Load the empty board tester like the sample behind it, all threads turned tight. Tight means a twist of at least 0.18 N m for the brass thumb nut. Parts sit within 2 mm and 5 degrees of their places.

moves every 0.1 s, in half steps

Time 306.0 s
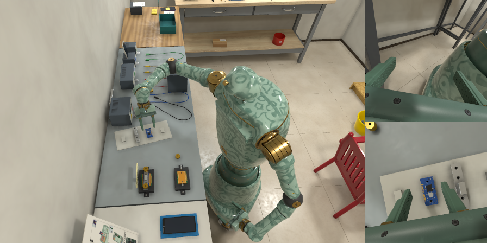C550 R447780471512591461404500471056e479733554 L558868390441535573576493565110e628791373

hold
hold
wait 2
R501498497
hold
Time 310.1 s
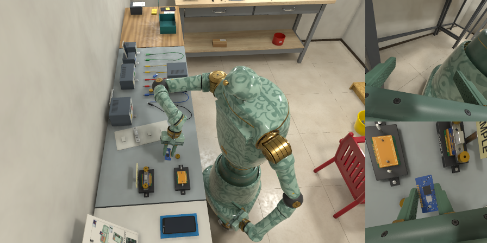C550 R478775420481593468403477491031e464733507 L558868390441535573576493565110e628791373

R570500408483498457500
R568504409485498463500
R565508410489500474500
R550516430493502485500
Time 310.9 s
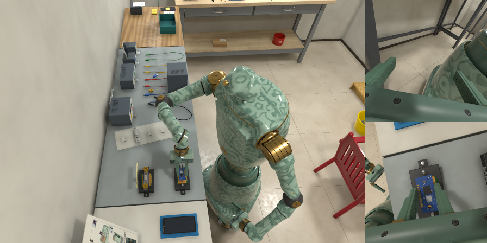C550 R495780397503591459400500492031e469745486 L558868390441535573576493565110e628791373

R501500502
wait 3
R499500503
hold
hold
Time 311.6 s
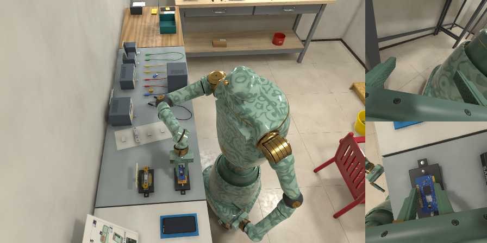C550 R495780397503591459400500492031e469745487 L558868390441535573576493565110e628791373

R500500500
R500508500499500498500
R503518501
R503522501499502498500
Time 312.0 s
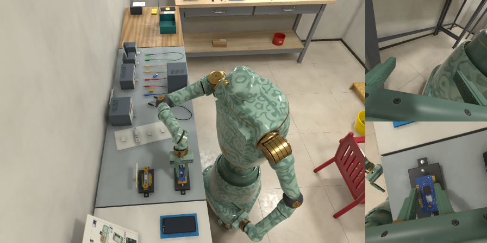C550 R495782397504591459400501492031e470746487 L558868390441535573576493565110e628791373

R500522500
R500520500
R501518502
R501516502
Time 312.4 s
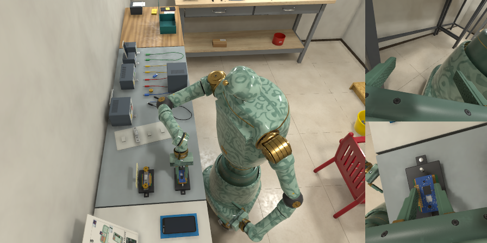C550 R495787397504591459400501493031e470749488 L558868390441535573576493565110e628791373

R500516500
R500510500
hold
hold
R501502502500500500511
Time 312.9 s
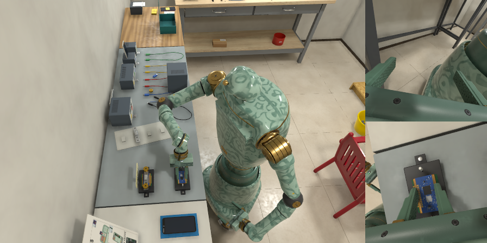C550 R495789397504591459400501493031e470750488 L559868390441535573576493565110e628791373

hold
hold
hold
R500490500
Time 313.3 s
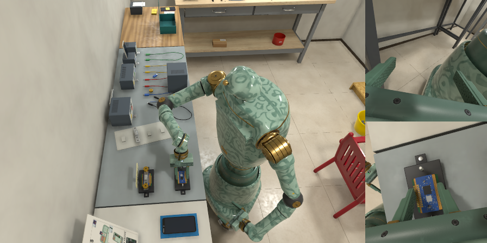C550 R495789397504591458400501493041e470750488 L559868390441535573576493565110e628791373

R500470500
R487450513502504499500
R467436534504512501500
R446442559505524502508e480464547
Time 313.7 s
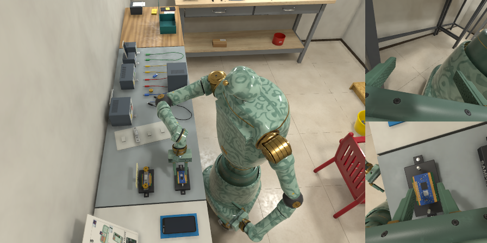C550 R491779401502591460400501497042e468744490 L558868390441535573576493565110e628791373

R430462574506536504500
R420482582505544509500
R416490583505550513500
R417494585502554512500
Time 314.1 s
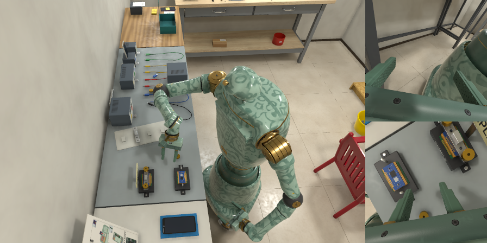C550 R475774417485592464404495527050e465739505 L558868390441535573576493565110e628791373

R416498588499556509500
R416498588498558507500e502480575
R418498587498558505500e507480571
R419496585494556502500e511486570
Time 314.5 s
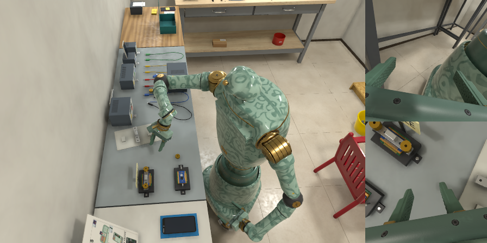C550 R457773435467591473423491564050e466735521 L558868390441535573576493565110e628791374

R422498586493554498500e515498563
R423500585494550496500
R423500585494546494500
R425502585494542496500
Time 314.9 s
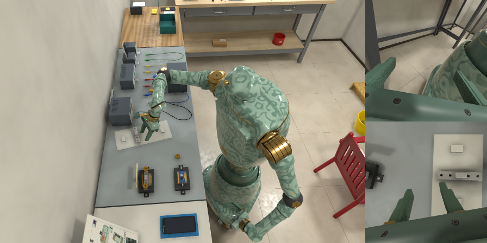C550 R441773454462591482452497588050e469735535 L558868390441535573576493565110e628791374

R427506582496536499500
R440512567496526501500
R462522543498514501500
R481520519
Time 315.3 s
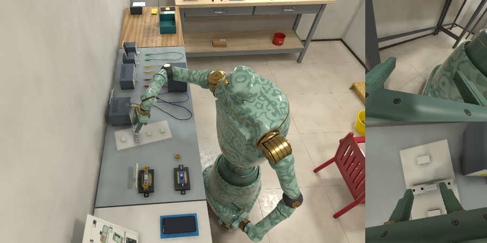C550 R429775467460590487470500595050e473736543 L558868390441535573576493565110e628791374

R494512506501502502500
hold
hold
hold
